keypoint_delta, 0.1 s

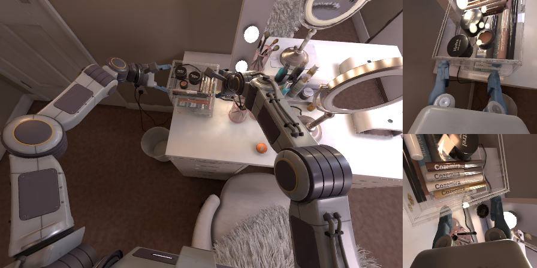R 72 498 394, -29 76 58, 11 -58 81, 72. L -129 497 419, 74 59 33, -11 59 -80, 72. Base. Camera 1412, 0 93 36, 100 0 0

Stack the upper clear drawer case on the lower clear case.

R496503507497502497496495503 L505502507502500498502500498 B500500500
